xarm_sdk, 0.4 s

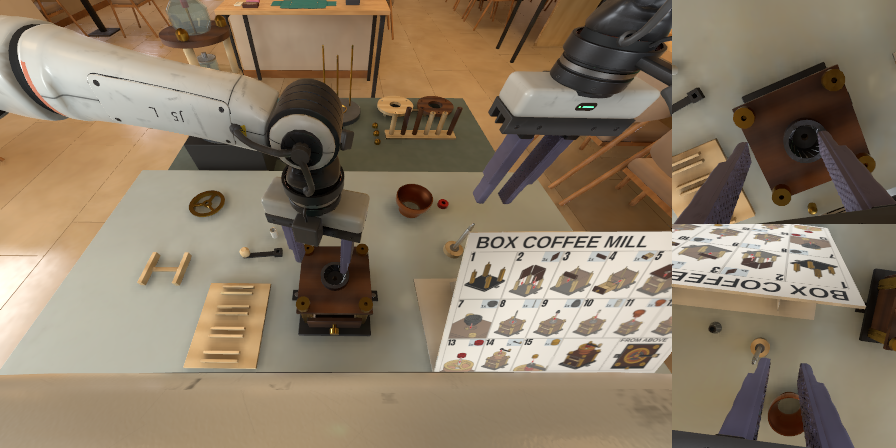R 400 -251 261, 0 1 -100, 3 100 1, 30. L 339 24 156, 0 0 -100, -26 -96 0, 72. Base. Head 0 54. Camera 143 -1 537, 58 0 -81, 0 -100 0
right.set_servo_cartesian([399.5, -251.4, 261.3, 179.7, -0.1, 178.4])
right.set_gripper_position(199)
left.set_servo_cartesian([339.0, 24.0, 155.7, 179.9, 0.1, -15.3])
left.set_gripper_position(479)
base.move(0.0, 0.0, 0.0)
head.move(-0.1, 54.3)

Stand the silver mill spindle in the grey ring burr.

right.set_servo_cartesian([429.2, -286.2, 190.8, 179.8, -0.1, 179.0])
right.set_gripper_position(170)
left.set_servo_cartesian([387.8, 108.9, 168.5, 179.9, 0.3, -15.2])
base.move(0.1, 0.0, 0.0)
